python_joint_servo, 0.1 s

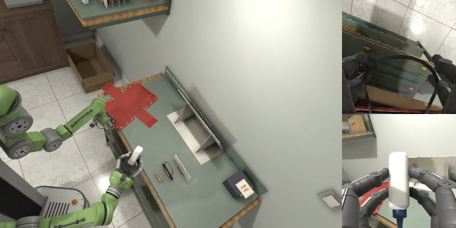R joints -12 -8 69 61 91 -75 69, 578 130 1192, 34 94 -3, 92 -34 -20, 25, tips 19 -20 146, 18 20 146, -18 21 146, -18 -20 147. L joints 51 -17 51 68 42 -121 -44, 329 505 781, 4 4 -100, -83 56 -1, 101, tips 18 59 147, 18 -58 147, -18 -59 147, -18 58 147. Torso joints 703. Base. Camera 620 -268 2108, 9 58 -81, 99 5 15
right.servo_j([-0.217, -0.136, 1.199, 1.059, 1.595, -1.315, 1.209])
right.gripper.move(0.025)
right.move_thumb(0.019, -0.020, 0.146)
right.move_index(0.018, 0.020, 0.146)
right.move_middle(-0.018, 0.021, 0.146)
right.move_ring(-0.018, -0.020, 0.147)
left.servo_j([0.894, -0.301, 0.886, 1.183, 0.729, -2.114, -0.760])
left.gripper.move(0.101)
left.move_thumb(0.018, 0.059, 0.147)
left.move_index(0.018, -0.058, 0.147)
left.move_middle(-0.018, -0.059, 0.147)
left.move_ring(-0.018, 0.058, 0.147)
torso.move(0.703)
base.move(0.000, 0.000, 0.000)

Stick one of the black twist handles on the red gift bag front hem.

right.gripper.move(0.010)
right.move_thumb(0.019, -0.008, 0.141)
right.move_index(0.018, 0.003, 0.140)
right.move_middle(-0.018, 0.005, 0.141)
right.move_ring(-0.018, -0.006, 0.142)
left.servo_j([0.895, -0.312, 0.899, 1.190, 0.736, -2.127, -0.753])
left.gripper.move(0.102)
left.move_index(0.018, -0.059, 0.147)
left.move_middle(-0.018, -0.058, 0.147)
